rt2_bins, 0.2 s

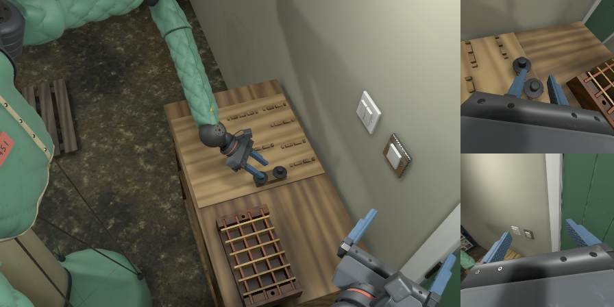R 879 -305 692, 65 75 -12, 76 -65 7, 110. L 734 222 87, 76 -26 -59, -33 -94 0, 42. Camera 612 -565 1285, 1 58 -81, 100 -2 0

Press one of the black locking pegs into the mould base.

0 128 128 128 128 128 128 0 128 128 127 128 128 128 157
